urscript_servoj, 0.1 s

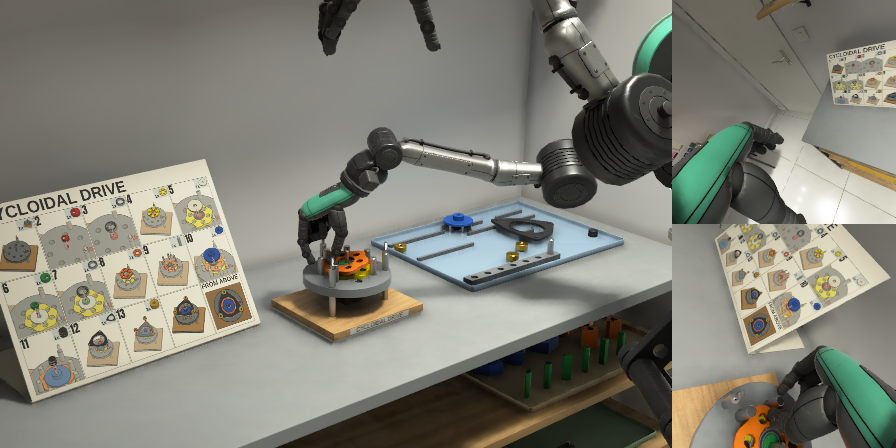R joints 32 29 -16 83 23 -69 18, 605 -309 907, 1 0 -100, 99 -12 1, 9, tips 17 30 124, 16 63 126, 7 45 63, -10 43 56, -22 42 51. L joints 98 27 -38 79 52 -115 30, 540 188 1366, 0 1 -100, -100 0 0, 96, tips 15 12 123, 21 -106 124, 4 -106 125, -13 -107 122, -28 -104 102. Torso joints 329. Base. Camera 624 1385 1572, -3 -94 -34, -100 3 0
servoj([0.5638, 0.5064, -0.2834, 1.4451, 0.3941, -1.2020, 0.3200]) # right
rq_move(230) # right
set_thumb([0.017, 0.030, 0.124]) # right
set_index([0.016, 0.063, 0.126]) # right
set_middle([0.007, 0.045, 0.063]) # right
set_ring([-0.010, 0.043, 0.056]) # right
set_little([-0.022, 0.042, 0.051]) # right
servoj([1.7077, 0.4691, -0.6696, 1.3849, 0.9033, -2.0085, 0.5281]) # left
rq_move(0) # left
set_thumb([0.015, 0.012, 0.123]) # left
set_index([0.021, -0.106, 0.124]) # left
set_middle([0.004, -0.106, 0.125]) # left
set_ring([-0.013, -0.107, 0.122]) # left
set_little([-0.028, -0.104, 0.102]) # left
set_torso([0.329])
set_base([0.000, 0.000, 0.0000])

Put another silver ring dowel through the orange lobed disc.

servoj([0.5649, 0.5208, -0.2718, 1.4895, 0.4054, -1.2450, 0.3239]) # right
rq_move(217) # right
set_thumb([0.015, 0.026, 0.124]) # right
set_index([0.015, 0.066, 0.126]) # right
set_middle([0.007, 0.044, 0.069]) # right
set_ring([-0.010, 0.042, 0.060]) # right
set_little([-0.022, 0.041, 0.054]) # right
servoj([1.7076, 0.4695, -0.6693, 1.3860, 0.9036, -2.0092, 0.5286]) # left
set_base([0.000, 0.000, 0.0003])
